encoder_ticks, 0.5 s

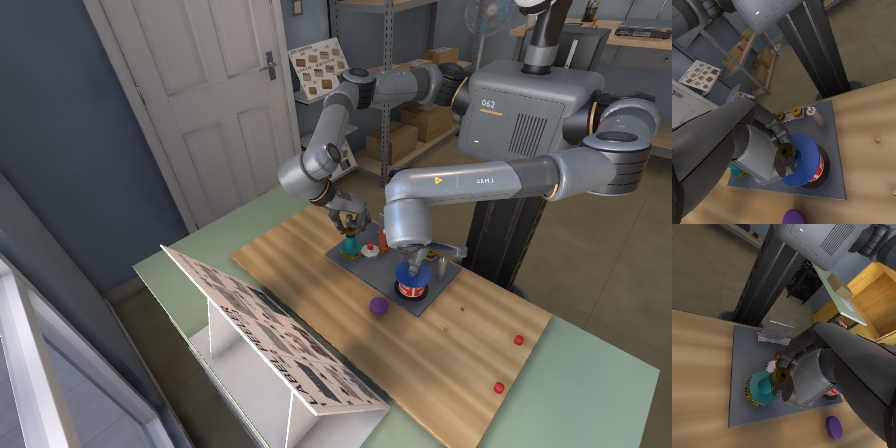R joints 89 49 -85 67 136 -100 -111, 572 -173 108, -2 -1 -100, -85 53 1, 17, tips 17 30 123, 25 64 125, 6 64 124, -14 42 56. L joints 93 31 -82 59 135 -96 -105, 571 25 112, 0 -1 -100, 88 47 0, 18, tips 17 -30 123, 25 -65 124, 6 -64 124, -13 -42 57. Torso joints 606. Base. Camera 1032 288 662, -52 -57 -64, -70 71 -6
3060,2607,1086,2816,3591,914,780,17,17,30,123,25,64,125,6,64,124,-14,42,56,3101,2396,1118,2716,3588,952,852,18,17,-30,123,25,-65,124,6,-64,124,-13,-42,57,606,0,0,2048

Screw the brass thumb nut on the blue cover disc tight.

3060,2606,1086,2813,3590,913,780,3,19,51,116,24,52,121,6,53,120,-13,42,56,3139,2239,1089,2579,3462,738,455,5,17,-30,123,25,-65,124,6,-65,124,-13,-42,57,605,0,0,2048
